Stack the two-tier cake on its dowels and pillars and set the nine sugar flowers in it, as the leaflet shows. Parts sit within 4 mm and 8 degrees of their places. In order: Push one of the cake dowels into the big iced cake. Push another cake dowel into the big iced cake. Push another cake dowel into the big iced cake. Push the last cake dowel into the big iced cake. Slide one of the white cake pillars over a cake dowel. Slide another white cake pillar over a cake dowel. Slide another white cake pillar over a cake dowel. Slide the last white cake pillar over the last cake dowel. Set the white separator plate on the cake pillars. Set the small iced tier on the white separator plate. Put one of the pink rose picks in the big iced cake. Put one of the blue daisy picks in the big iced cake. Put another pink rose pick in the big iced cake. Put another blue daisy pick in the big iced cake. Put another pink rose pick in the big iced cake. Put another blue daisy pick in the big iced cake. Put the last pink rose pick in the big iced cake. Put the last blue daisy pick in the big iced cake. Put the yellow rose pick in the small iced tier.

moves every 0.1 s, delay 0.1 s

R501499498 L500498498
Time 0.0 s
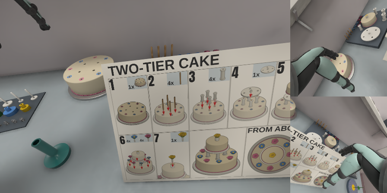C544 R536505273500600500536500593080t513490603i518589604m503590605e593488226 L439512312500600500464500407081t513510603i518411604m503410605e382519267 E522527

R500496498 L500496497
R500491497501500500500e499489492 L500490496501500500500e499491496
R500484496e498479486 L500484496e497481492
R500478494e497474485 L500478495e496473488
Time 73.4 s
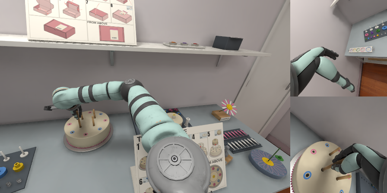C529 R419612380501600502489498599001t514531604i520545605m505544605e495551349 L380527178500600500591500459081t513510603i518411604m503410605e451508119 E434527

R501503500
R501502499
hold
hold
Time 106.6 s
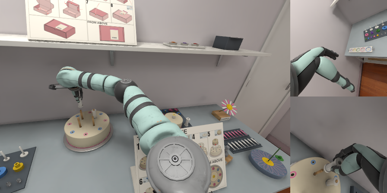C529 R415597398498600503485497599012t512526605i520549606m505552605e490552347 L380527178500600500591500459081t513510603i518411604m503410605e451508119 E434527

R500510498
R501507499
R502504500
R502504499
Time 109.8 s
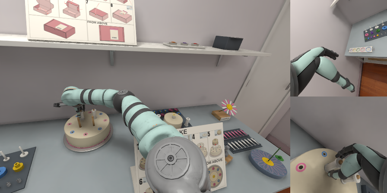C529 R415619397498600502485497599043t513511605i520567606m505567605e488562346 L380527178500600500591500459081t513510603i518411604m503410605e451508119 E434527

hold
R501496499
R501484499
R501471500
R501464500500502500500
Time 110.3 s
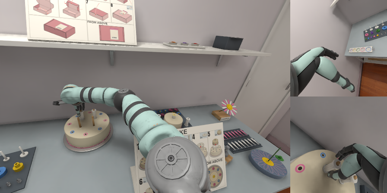C529 R415614397498600502485497599044t513511605i520568606m505567605e489561346 L380527178500600500591500459081t513510603i518411604m503410605e451508119 E434527

R505463500500504500500e501480500
R520470505500506500500e513482506
R537480511499509500500
R548492514499510500500
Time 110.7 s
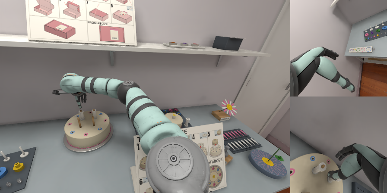C529 R420601399498600503492497600044t513511605i520568606m505567605e493553348 L380527178500600500591500459081t513510603i518411604m503410605e451508119 E434527

R552499516500510499500
R553503516500510499500
R552504515499510500500
R551504515499511500500
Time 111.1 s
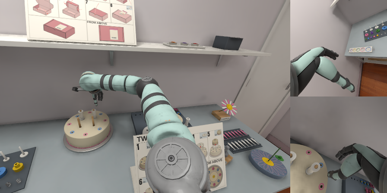C529 R445602406499600502509498600044t513511605i520568606m505567605e513549353 L380527178500600500591500459081t513510603i518411604m503410605e450508119 E434527

R552504515499511499500
R551504514499510499500
R551504515500510500500
R552504515500510500500
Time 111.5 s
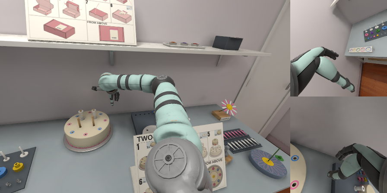C529 R465604412499600502523499597044t513511605i520568606m505567605e524547353 L380527178500600500591500459081t513510603i518411604m503410605e450508119 E434527

R552503515500510499500
R552503514500510499500
R552504512499510500500
R552504508499510500500
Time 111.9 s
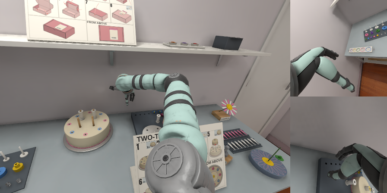C529 R488606419500600501538499592044t513511605i520568606m505567605e535543352 L380527178500600500591500459081t513510603i518411604m503410605e450508119 E434527

R553503505500511500500
R554503501500511500500
R554504497500510499500
R553504495500510499500
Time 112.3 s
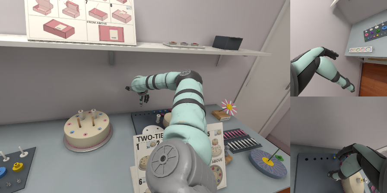C529 R515609421500600501554499584044t513511605i520568606m505567605e547537347 L379527178500600500591500459081t513510603i518411604m503410605e450508119 E434527

R553503493500510500500
R553503493499510500500
R553503493499510500500
R553503492500510500500
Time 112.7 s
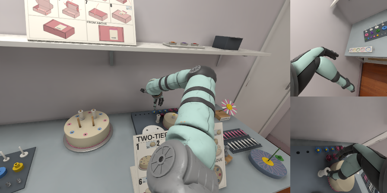C529 R538612418500600500566500575044t513511605i520568606m505567605e554531342 L379527178500600500591500459081t513510603i518411604m503410605e450508119 E434527

R553504492500510500500e511494492
R554503493500510499500
R553503493500511499500
R553503492499511500500
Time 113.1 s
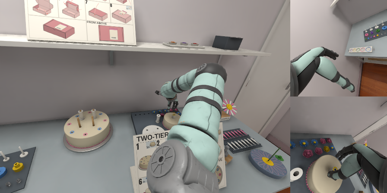C529 R559614415500600501576500565044t513511605i520568606m505567605e557529340 L379527178500600500591500459081t513510603i518411604m503410605e450507120 E434527

R553504492499510500500
R549504493500509500500
R543505494500508499500
R529511496500506499500
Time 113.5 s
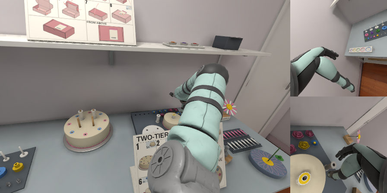C529 R581616412499600500585501553044t513511605i520568606m505567605e558529339 L379527178500600500591500459081t513510603i518411604m503410605e450508120 E434527

R514515498500504500500
R505510498
hold
hold
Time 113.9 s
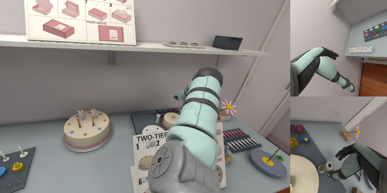C529 R587622412500600500587501549044t513511605i520568606m505567605e556533341 L379527178500600500591500459081t513510603i518411604m503410605e450507119 E434527

R500498499
R500498499
hold
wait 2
R499498499
